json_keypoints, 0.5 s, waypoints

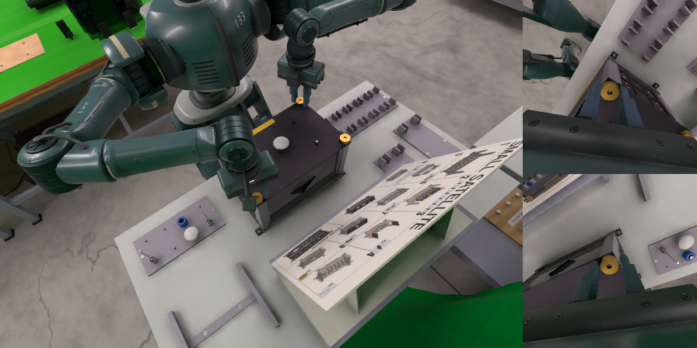R 445 -144 194, 3 4 -100, -24 -97 -4, 32. L 271 128 194, 0 0 -100, 93 37 0, 26. Base. Camera 731 -255 763, -49 23 -84, 57 81 -11
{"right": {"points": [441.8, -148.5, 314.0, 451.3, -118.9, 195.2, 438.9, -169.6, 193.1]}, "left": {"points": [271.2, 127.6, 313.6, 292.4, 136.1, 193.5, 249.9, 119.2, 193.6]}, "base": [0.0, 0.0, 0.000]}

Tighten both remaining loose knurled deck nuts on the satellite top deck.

{"right": {"points": [442.0, -148.6, 313.0, 447.5, -134.4, 193.6, 442.7, -154.1, 192.7]}, "left": {"points": [271.2, 127.5, 314.4, 299.9, 138.7, 194.4, 242.4, 116.4, 194.4]}}
